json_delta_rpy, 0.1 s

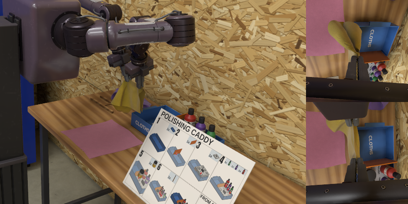R 447 -33 247, 27 22 -94, 96 0 27, 2. L 446 56 245, 26 -22 -94, 96 0 27, 2. Base. Camera -486 -1308 846, 57 72 -39, 80 -59 8

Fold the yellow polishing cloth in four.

{"right": {"grip": 0.00}, "left": {"grip": 0.00}}
